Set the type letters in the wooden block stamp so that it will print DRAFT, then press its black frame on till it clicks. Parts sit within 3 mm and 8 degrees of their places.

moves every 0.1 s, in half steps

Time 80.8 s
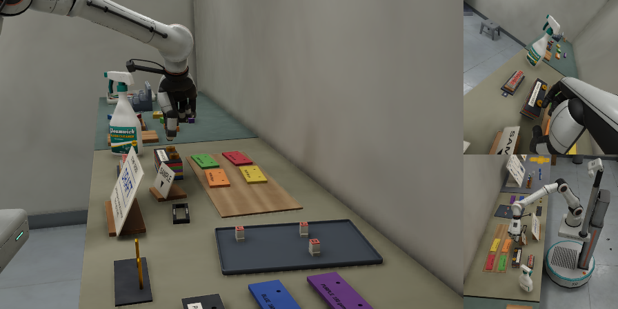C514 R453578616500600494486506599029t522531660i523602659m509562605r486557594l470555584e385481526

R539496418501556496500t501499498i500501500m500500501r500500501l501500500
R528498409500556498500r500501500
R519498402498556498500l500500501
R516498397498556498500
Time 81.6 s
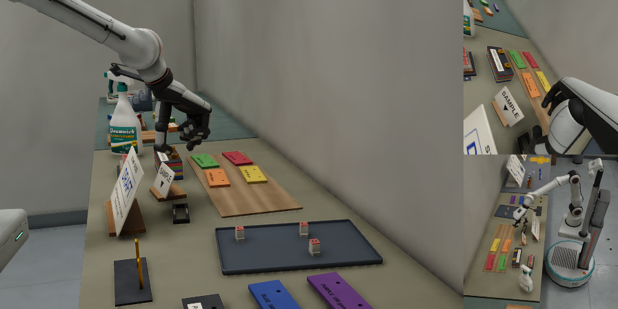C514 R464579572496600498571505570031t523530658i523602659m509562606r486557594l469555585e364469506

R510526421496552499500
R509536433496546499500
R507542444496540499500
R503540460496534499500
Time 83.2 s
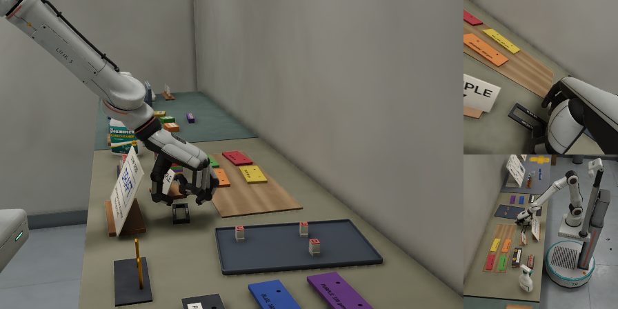C514 R467604551495600499599505512031t523530658i523602659m509562606r486557594l469555585e368470507

R488520515501500494500
R488524515501500492500
R491526509
R496524503
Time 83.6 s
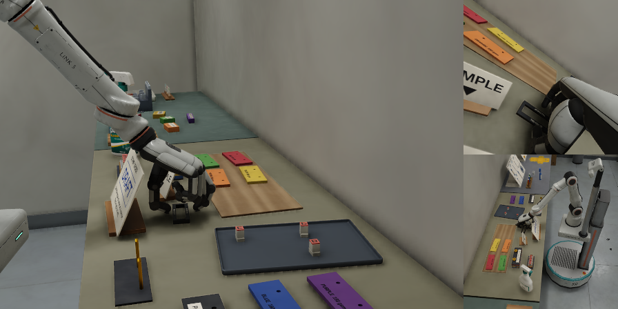C514 R465610554499600499599501513031t523530658i523602659m509562606r486557594l469555585e370471510

R500516500
R498510498
R498506498
Ri500501501
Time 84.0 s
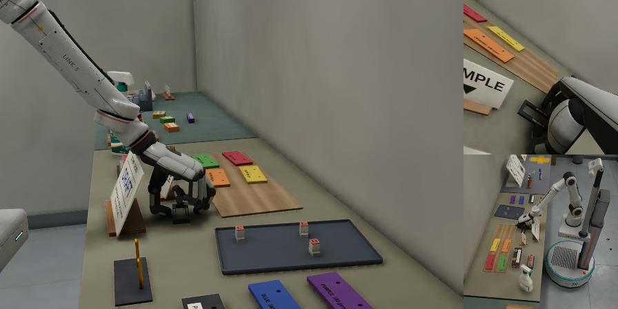C514 R465612554500600500599500513031t523530658i523602658m509562606r486557594l469555585e372472511

hold
Ri500502501
Rt501504497i501498498
R496502497t501506497i501496498
R498500498
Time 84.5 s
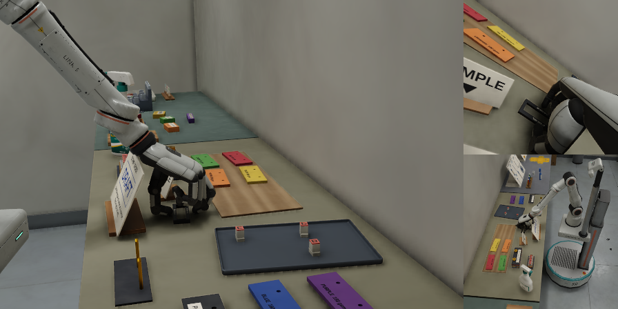C514 R465612554500600499599500513026t523533655i524600657m509562606r486557594l469555585e372472511

Ri500495500
Ri500495500
Rt500503500i500495500
Rt501505500i501495500
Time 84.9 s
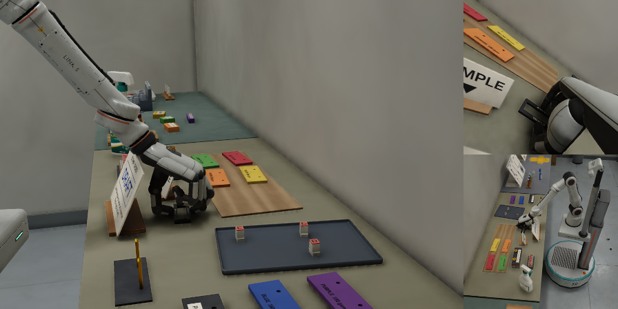C514 R465612554500600499599501513020t524537655i524594657m509562606r486557594l469555585e372472511

Rt500502500i500498500
Ri500498498m500500499r500500499l501500499
R498498500t500503498i501496497m500499495r500500496l501500496
hold
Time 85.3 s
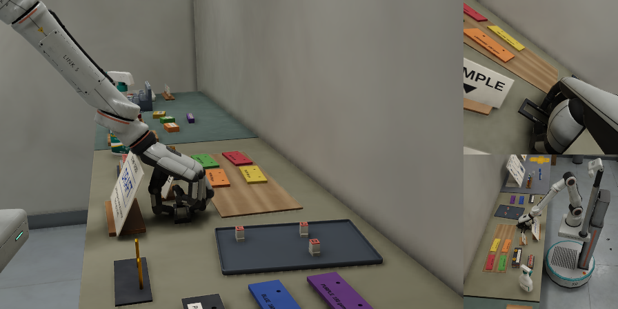C514 R465612554499600499599501513019t524537655i524593656m509562604r486557592l470555583e372472511

R498494498t501505498i501495499m500500495r500500496l501501496
R498488498m500500495r500500496l501501496
R498482498r500500496
R500478498t500504499i500496499m500500496r500501496l500501497
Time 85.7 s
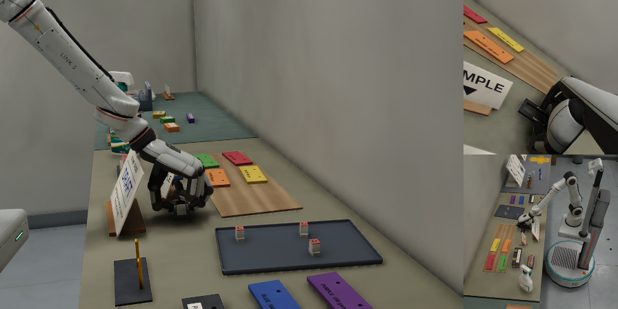C514 R465609554500600499599501513018t524538654i525592656m509561597r486557586l470557578e370471510

R500474498m500500496r500501496l500501497
R498476498m500500496r500501496l500501497
R498486498m500501496r499501497l500501497
hold
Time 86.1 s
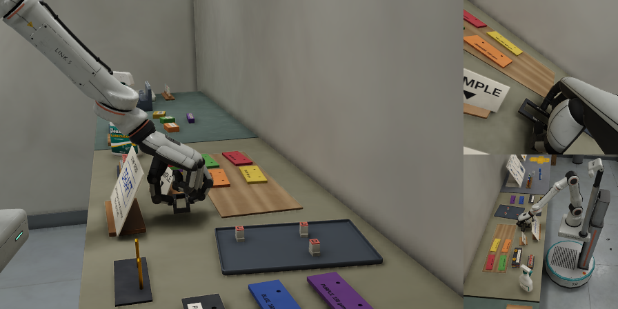C514 R465605554500600499599500513018t524537654i524592656m509562591r486558582l469558574e367470508

Rm500502498r499502498l500501498
hold
R498498500
R498488500m500501499r500502499
R500476502
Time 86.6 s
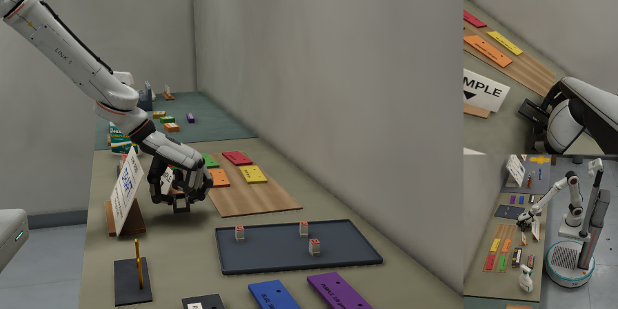C514 R465605554500600499599501513019t524537654i524592656m509564590r486560580l469559572e367470508

R499456510
R498438518500498500500
R498420530
R497412540
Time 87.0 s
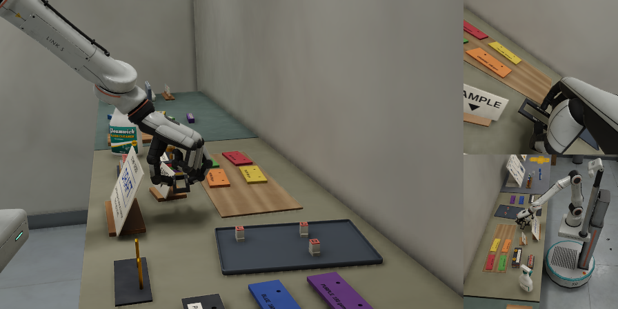C514 R465592558500600500599500513019t524537654i524592656m509564589r486561580l469559572e360469505

R497416556500498500500
R497428570
R497450584500496502500
R496472594
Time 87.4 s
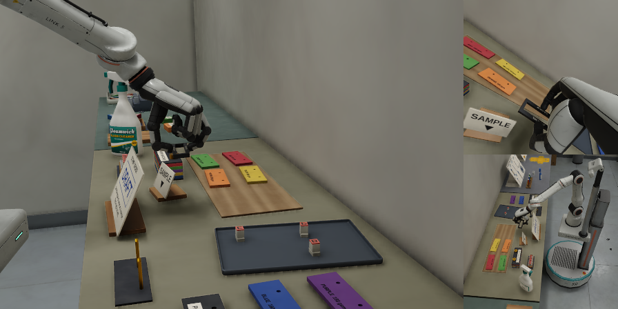C514 R464577573500600499599500515019t524537654i524592656m509564589r486561580l469559572e359468506

R495490600
R494496604502498500500
R487500601
R477500598502496500500
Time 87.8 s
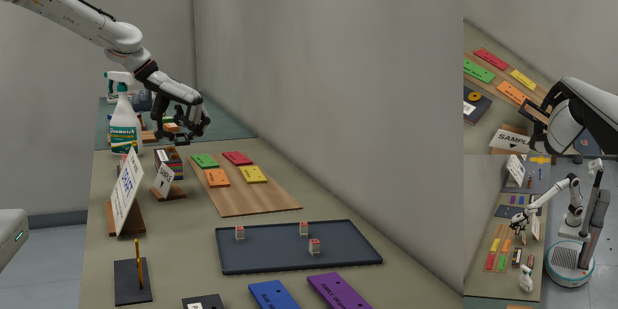C514 R463575593499600499599501516019t524537654i524592656m509564589r486561580l469559572e366471516

R464498592
R454498589502498498500
R441498583502498498500
R431498578502496500500
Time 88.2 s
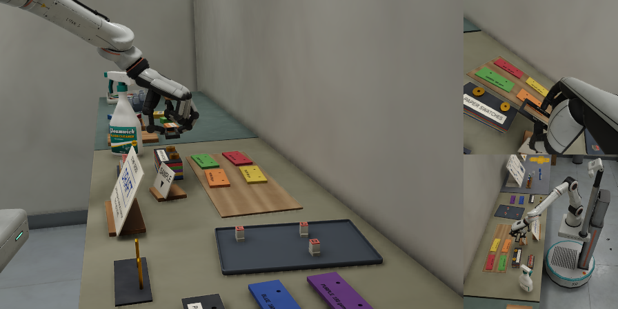C514 R453576616500600499598500518019t524537654i524592656m509564589r486561580l469559572e367474526

R426498569
R423500564
R421508564502498500500
R423518562502496500500
